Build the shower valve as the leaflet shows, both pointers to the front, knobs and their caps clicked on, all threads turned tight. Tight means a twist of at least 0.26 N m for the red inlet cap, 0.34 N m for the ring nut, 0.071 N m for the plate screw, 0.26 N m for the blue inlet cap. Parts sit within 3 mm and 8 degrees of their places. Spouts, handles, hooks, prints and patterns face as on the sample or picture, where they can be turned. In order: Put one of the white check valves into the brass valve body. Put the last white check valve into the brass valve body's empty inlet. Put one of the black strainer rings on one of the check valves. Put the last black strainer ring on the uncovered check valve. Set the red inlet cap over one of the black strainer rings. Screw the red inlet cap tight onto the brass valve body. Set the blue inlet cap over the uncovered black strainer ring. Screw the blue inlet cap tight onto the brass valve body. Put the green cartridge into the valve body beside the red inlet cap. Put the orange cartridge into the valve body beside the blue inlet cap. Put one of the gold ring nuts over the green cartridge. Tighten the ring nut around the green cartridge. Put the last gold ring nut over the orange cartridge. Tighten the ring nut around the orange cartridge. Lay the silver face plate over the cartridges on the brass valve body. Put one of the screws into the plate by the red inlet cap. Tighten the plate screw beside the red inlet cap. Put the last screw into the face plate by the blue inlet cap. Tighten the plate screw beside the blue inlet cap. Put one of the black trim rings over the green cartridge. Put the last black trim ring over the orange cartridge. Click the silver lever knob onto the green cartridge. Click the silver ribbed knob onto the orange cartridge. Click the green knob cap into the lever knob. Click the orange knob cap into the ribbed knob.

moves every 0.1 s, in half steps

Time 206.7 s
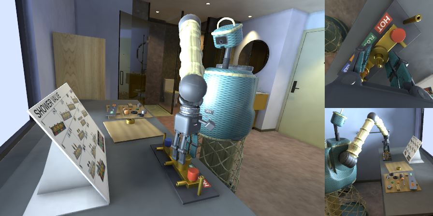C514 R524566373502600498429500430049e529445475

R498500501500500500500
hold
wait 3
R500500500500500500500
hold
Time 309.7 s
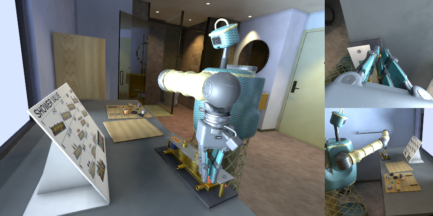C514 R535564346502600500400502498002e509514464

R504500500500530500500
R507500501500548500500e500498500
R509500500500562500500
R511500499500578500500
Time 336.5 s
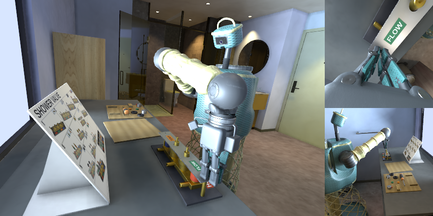C514 R537563344501600499579500562007e502488457

R486504498501608502500e519478498
R485504501504608503500e520480499
R484504503504608503500e521476501
R486504507502608504500e517474503
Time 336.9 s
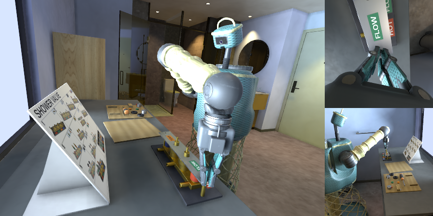C514 R534563343501600499596499473007e506483457

R485504510502608504500e516472506
R487504511503608501500e519470507
R489504514504606503500e521468507
R490504516504608503500e525466506
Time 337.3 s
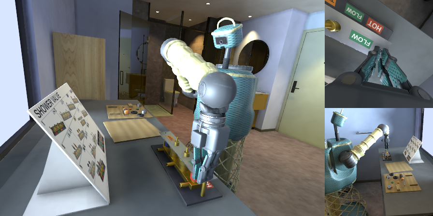C514 R532563344501600499555499416007e510477459

R493504517504608503500e528466507
R495506518504608503500e532466507
R499506516504608503500e537466507
R502506517504608503500e542466504
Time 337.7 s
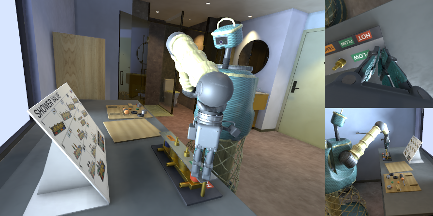C514 R531563347501600499476499403008e516469461

R502506514504598503500e541470502
R502506513503580501500
R499506507503548501500
hold
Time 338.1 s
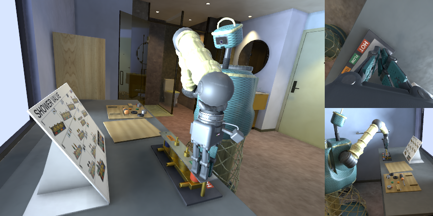C514 R533563349501600499426501433008e523463461

hold
R493506499501462502510
R492504493501422502507e467526496
R493504490502402499500e457536494
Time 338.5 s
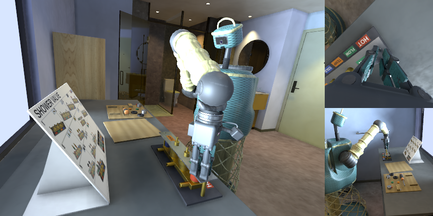C514 R531563348501600500454500411015e520466461

R497506488502392499500e459540493
R504504485500388500500e466540490
R508504485500386500500e463548489
R511504486502386499500e464550491
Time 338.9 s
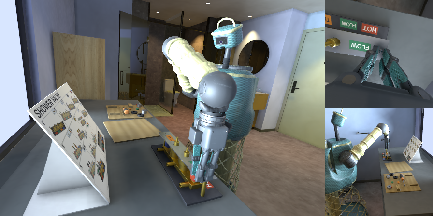C514 R531563345500600500536500407015e511474460

R507504488501390497500e473542491
R513504489499388498500e480534492
R516502492499388498500e483532493
R513502496500388500500e481532493
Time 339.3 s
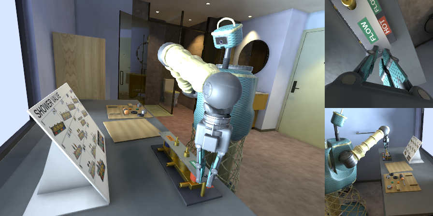C514 R534563343500600500594500465015e507482458

R512502497500390500500e482530495
R513502500499390498500e485526496
R515502504499390498500e484522499
R514502506499390498500e482522500
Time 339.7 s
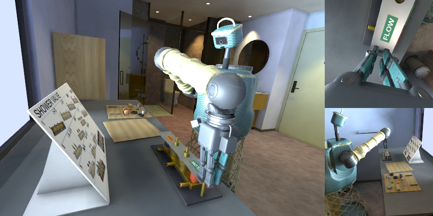C514 R536563344500600500589500546015e503488457

R513502509500390500500e480522501
R512500510500390500500e479522503
R508500512499392498500e478520504
R504500513501392497500e477518507
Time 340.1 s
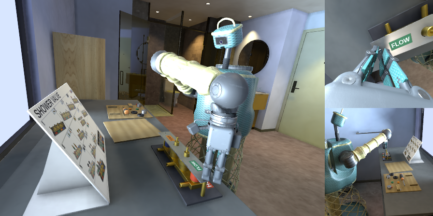C514 R538563346500600499525500597015e498492458

R502500513499394498500e477518507
R500500513500394500500e478518509
R497500512500394500500e480520505
R494500512499396498500e478520506
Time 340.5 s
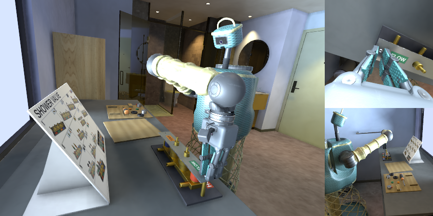C514 R538563349501600500447501585015e494496459

R492500511499396498500e478520506
R488500508500398500500e482520504
R491500504500410500500e487518502
R493500503500426500500e488516503
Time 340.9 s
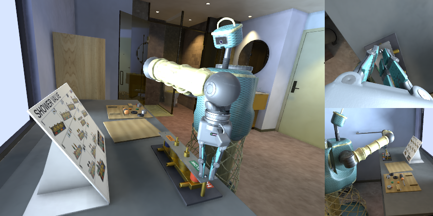C514 R536564350501600500404501529015e490500460

R495498503500454500500
R498500501500482500500
hold
hold
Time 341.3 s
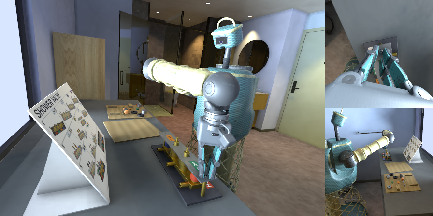C514 R535564350501600500401501515015e489501461

hold
R503500501500516500485
R504500500500534500500
R506500499500550500500
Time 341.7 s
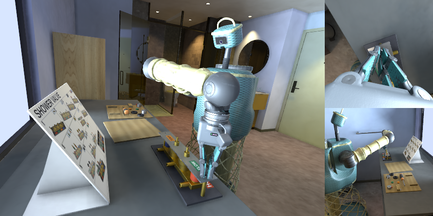C514 R536564350501600500405501532007e489500461

R509502496500566500500e509494496
R510502493502582499500e513494494
R510504493502594499500
R508504489501602502500
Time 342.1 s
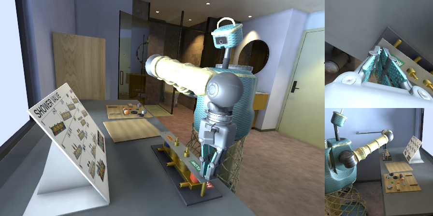C514 R537564349501600500437501577007e492497460

R506504488501604502500
R503504488500608500500
R500504487501608502500e524482495
R498504487501608502500e523486493
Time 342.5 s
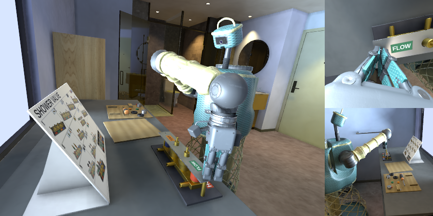C514 R538563346501600500513500599007e498491458

R495504489501606502500e522484494
R493506490501606502500e522482496
R489506492501608502500e521482497
R488506494501608502500e519482498
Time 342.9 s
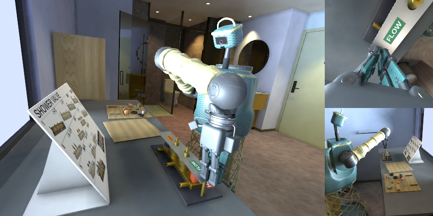C514 R537563343501600499587500550007e503487457

R488506497501608502500e520478499
R487506500501606502500e520478499
R486506502503606501500e519478502
R486506507503606501500e517474503
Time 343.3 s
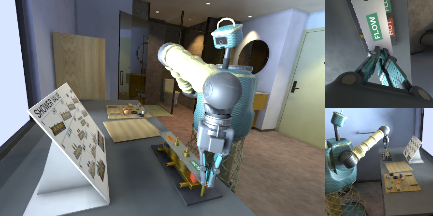C514 R534563343501600499598499481007e507482458

R486506509504608503500e518474505
R488506512504608503500e520472504
R491506513504606503500e523470507
R492508515504606503500e527468505
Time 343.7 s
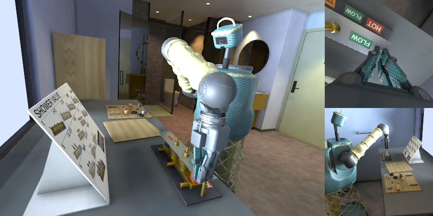C514 R531563345501600499544499410007e511476459

R494508516503606501500e529466506
R497508517504608503500e534466506
R500508518504610503500e538468504
R501508515503606501500e539470503
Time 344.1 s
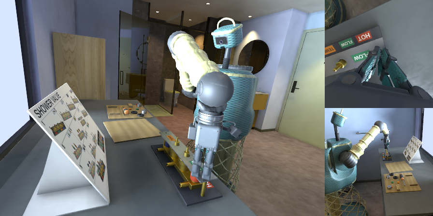C514 R531563347501600499474499404007e517468461

R501508511503574501500e531480500
R499508507503542501500e519490498
R498508505503528501500e513496498
R498508505503526501500
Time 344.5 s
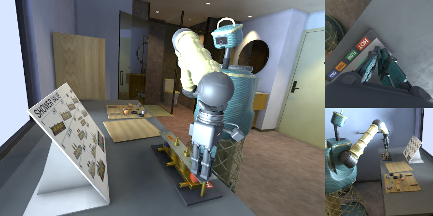C514 R532563349501600499437500422007e523464461

R499500498500490500500
hold
hold
hold
